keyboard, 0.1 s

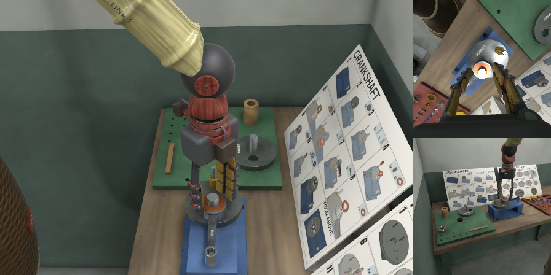R -13 611 554, 0 100 1, 75 0 67, 56. Camera 743, -3 64 77, 100 4 0

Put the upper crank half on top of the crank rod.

> a1 r3
